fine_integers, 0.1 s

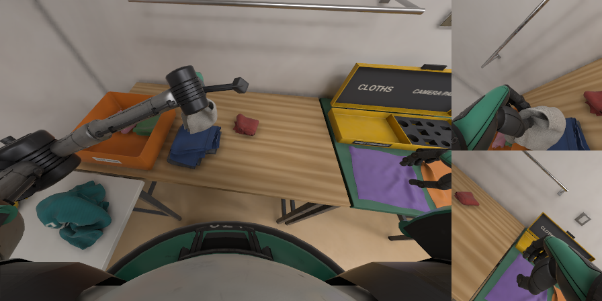R 265 -505 198, 25 0 -97, 97 -1 25, 35, tips 15 22 124, 21 72 126, 4 72 125, -12 72 122, -28 74 109. L 479 83 260, 32 7 -95, -93 -19 -32, 5, tips 13 -35 124, 21 -56 126, 4 -55 126, -13 -51 121, -27 -49 109. Base. Head 0 54. Camera 93 0 573, 54 0 -84, 0 -100 0
26536,-50539,19840,20915,20817,2718,3484,1498,2179,12422,2074,7165,12568,402,7161,12507,-1221,7203,12192,-2755,7437,10896,47898,8341,26035,-22229,18095,-2910,540,1312,-3511,12426,2084,-5552,12646,411,-5550,12586,-1279,-5130,12128,-2698,-4935,10946,0,0,0,-7,9479

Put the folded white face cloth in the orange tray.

26514,-50555,19827,20908,20845,2727,3509,1498,2149,12410,2077,7162,12570,403,7222,12489,-1219,7219,12195,-2814,7375,10940,48558,12948,26232,-22831,16999,-2740,0,1771,-6210,11328,1979,-3894,11924,447,-4692,12160,-1216,-4801,11980,-2703,-4929,10946,14,8,-1,-7,9474
